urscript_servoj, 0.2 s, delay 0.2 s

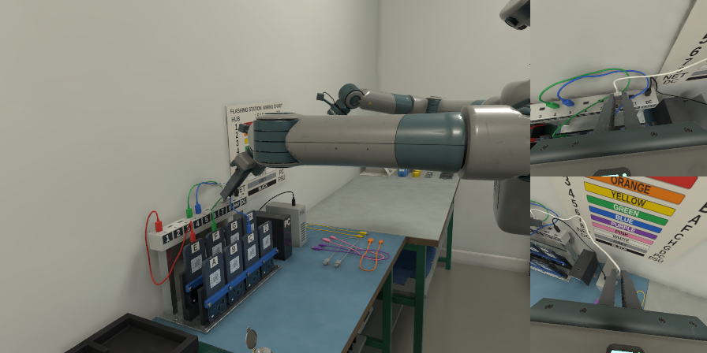R joints 89 58 -76 106 -111 70 -142, 735 -331 342, 63 14 -76, 21 -98 0, 12. L joints 92 14 -93 79 -128 71 -107, 845 19 269, 67 0 -74, 0 -100 0, 16. Torso joints 703. Base. Camera 152 966 566, 49 -84 -21, -87 -49 -5
servoj([1.5479, 1.0157, -1.3319, 1.8507, -1.9398, 1.2134, -2.4829]) # right
rq_move(231) # right
servoj([1.6018, 0.2434, -1.6316, 1.3735, -2.2262, 1.2393, -1.8750]) # left
rq_move(223) # left
set_torso([0.703])
set_base([0.000, 0.000, 0.0000])

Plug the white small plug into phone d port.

rq_move(254) # right
servoj([1.6014, 0.2574, -1.6319, 1.3756, -2.2238, 1.2312, -1.8844]) # left
rq_move(255) # left
